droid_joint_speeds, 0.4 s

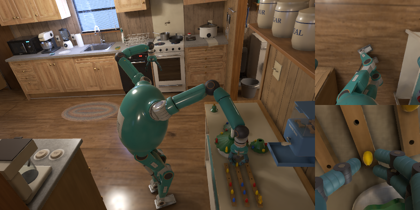R joints 132 42 133 94 61 56 -50, 371 -583 42, 0 0 -100, -76 65 0, 16, tips 0 -17 145, 12 16 146, -12 14 147. L joints 76 146 -54 111 -52 93 -32, 237 525 270, 0 0 -100, 89 -46 0, 126, tips 0 75 145, 12 -74 147, -12 -74 147. Torso joints 435. Base. Camera -233 -1244 1000, 22 82 -53, 94 -32 -12

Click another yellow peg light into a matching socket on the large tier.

[-0.01, 0.00, 0.00, -0.02, 0.00, 0.01, 0.01, 0.98, 0.000, 0.012, 0.000, 0.000, -0.012, 0.000, 0.000, -0.017, 0.000, 0.00, 0.00, 0.00, 0.00, 0.00, 0.00, 0.00, 0.00, 0.000, 0.000, 0.000, 0.000, 0.000, 0.000, 0.000, 0.000, 0.000, 0.000, 0.000, 0.000, 0.000]
